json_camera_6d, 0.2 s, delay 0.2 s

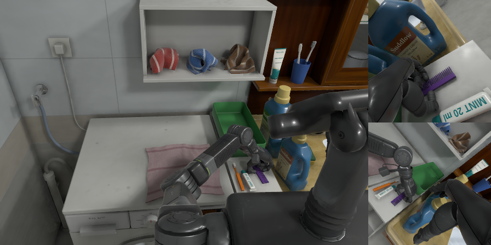R 412 63 875, -10 73 67, -47 -63 61, 96, tips 15 -12 123, 21 106 124, 4 106 125, -13 107 122, -28 104 102. L 296 201 1102, -3 82 57, -97 10 -20, 13, tips 17 -27 106, 17 -66 107, 6 -43 68, -10 -40 60, -21 -40 55. Base. Camera 786, 3 -82 -58
{"right": {"position": [0.412, 0.063, 0.875], "rotation": [-0.876, 0.257, -0.409, -0.472, -0.632, 0.614], "gripper": 0.096, "thumb": [0.015, -0.012, 0.123], "index": [0.021, 0.106, 0.124], "middle": [0.004, 0.106, 0.125], "ring": [-0.013, 0.107, 0.122], "little": [-0.028, 0.104, 0.102]}, "left": {"position": [0.296, 0.201, 1.102], "rotation": [0.227, 0.566, -0.793, -0.973, 0.104, -0.204], "gripper": 0.013, "thumb": [0.017, -0.027, 0.106], "index": [0.017, -0.066, 0.107], "middle": [0.006, -0.043, 0.068], "ring": [-0.010, -0.040, 0.060], "little": [-0.021, -0.040, 0.055]}, "base": [0.000, 0.000, 0.000]}

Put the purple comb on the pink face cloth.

{"right": {"position": [0.412, 0.063, 0.875], "rotation": [-0.876, 0.256, -0.409, -0.472, -0.632, 0.615], "gripper": 0.096, "thumb": [0.015, -0.012, 0.123], "index": [0.021, 0.106, 0.124], "middle": [0.004, 0.106, 0.125], "ring": [-0.013, 0.107, 0.122], "little": [-0.028, 0.104, 0.102]}, "left": {"position": [0.296, 0.191, 1.095], "rotation": [0.228, 0.565, -0.793, -0.973, 0.103, -0.206], "gripper": 0.000, "thumb": [0.017, -0.029, 0.105], "index": [0.017, -0.062, 0.106], "middle": [0.006, -0.043, 0.065], "ring": [-0.010, -0.040, 0.059], "little": [-0.021, -0.041, 0.053]}, "base": [0.000, 0.000, 0.000]}
